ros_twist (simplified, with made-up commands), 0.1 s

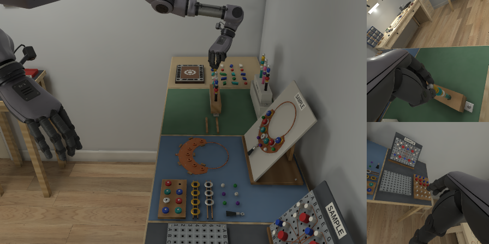R 431 -399 373, 0 0 -100, 100 0 0, 96, tips 15 -12 123, 26 105 124, 5 106 125, -16 106 122, -40 102 103. L 372 544 157, 2 0 -100, 22 98 0, 4, tips 15 -37 124, 22 -59 125, 5 -53 124, -12 -43 56, -28 -40 51. Base. Camera 942 -742 777, -42 72 -55, 87 49 -1

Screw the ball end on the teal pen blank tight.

right_twist: {linear: {x: 0.000, y: 0.000, z: 0.000}, angular: {x: 0.00, y: 0.00, z: 0.00}}
right_gripper: {position: 0.096}
right_thumb: {thumb_x: 0.000, thumb_y: 0.000, thumb_z: 0.000}
right_index: {index_x: 0.000, index_y: 0.000, index_z: 0.000}
right_middle: {middle_x: 0.000, middle_y: 0.000, middle_z: 0.000}
right_ring: {ring_x: 0.000, ring_y: 0.000, ring_z: 0.000}
right_little: {little_x: 0.000, little_y: 0.000, little_z: 0.000}
left_twist: {linear: {x: 0.008, y: 0.000, z: 0.001}, angular: {x: 0.00, y: 0.01, z: -0.11}}
left_gripper: {position: 0.000}
left_thumb: {thumb_x: 0.000, thumb_y: 0.000, thumb_z: 0.000}
left_index: {index_x: 0.000, index_y: 0.000, index_z: 0.000}
left_middle: {middle_x: 0.000, middle_y: 0.000, middle_z: 0.000}
left_ring: {ring_x: 0.000, ring_y: 0.000, ring_z: 0.000}
left_little: {little_x: 0.000, little_y: 0.000, little_z: 0.000}
cmd_vel: {linear: {x: 0.000, y: 0.000}, angular: {z: 0.00}}
